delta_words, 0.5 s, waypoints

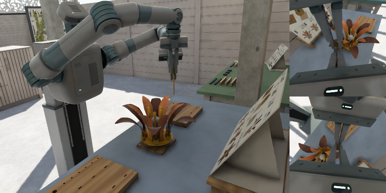R 131 264 1074, 0 100 3, 100 0 2, 12. L 131 299 1089, 2 68 -73, -100 0 -2, 5. Base. Camera 578, -2 34 94, 100 5 0

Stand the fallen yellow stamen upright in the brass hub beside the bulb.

R left 1 tipaway 0 close 12 L left 1 tipaway 0 open 21 B500500500
